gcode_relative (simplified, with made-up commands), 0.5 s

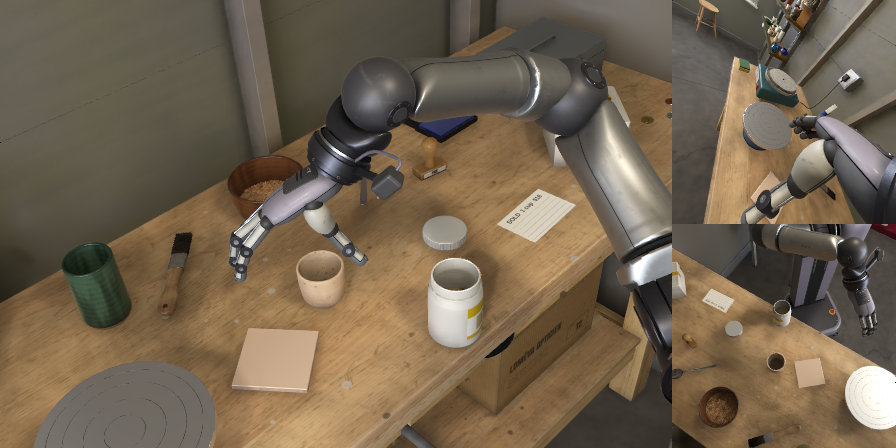R 480 -195 1193, -1 20 -98, 100 1 0, 81, tips 13 -25 95, 18 100 97, 3 101 98, -11 101 96. Camera 419 375 1724, 2 -77 -64, -100 4 -9

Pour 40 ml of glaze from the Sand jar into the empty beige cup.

G91 G1 X-65.8 Y-73.6 Z-55.1 A14.3 B0.6 C0.8 S80.6
M100 (thumb) 0.0 11.0 5.6
M100 (index) -0.1 -7.7 3.4
M100 (middle) 0.1 -4.6 2.3
